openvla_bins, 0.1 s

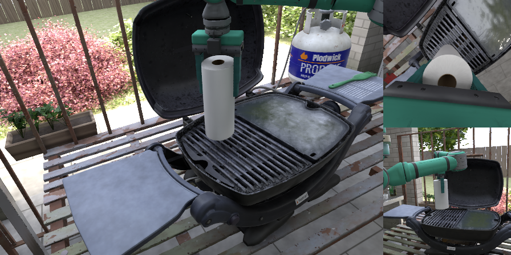R 80 -110 791, 8 83 56, 94 13 -32, 89. Camera 791, -8 -83 -55

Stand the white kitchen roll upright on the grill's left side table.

114 135 119 128 128 128 161
